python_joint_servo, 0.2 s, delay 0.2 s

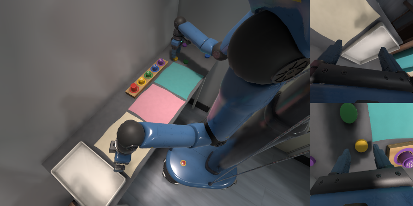R joints 16 15 85 0 -100 -16, 510 -341 51, 0 0 -100, 0 100 0, 58. L joints 47 -12 133 4 -103 -12, 311 444 158, 27 19 -95, -56 83 0, 94. Torso joints 713. Base. Camera 107 490 748, 33 -46 -83, -82 -58 -1
right.servo_j([0.284, 0.261, 1.483, 0.000, -1.745, -0.286])
right.gripper.move(0.058)
left.servo_j([0.829, -0.201, 2.324, 0.073, -1.798, -0.202])
left.gripper.move(0.094)
torso.move(0.713)
base.move(0.000, 0.000, 0.000)

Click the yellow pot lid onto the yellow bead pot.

right.servo_j([0.284, 0.260, 1.475, -0.001, -1.735, -0.286])
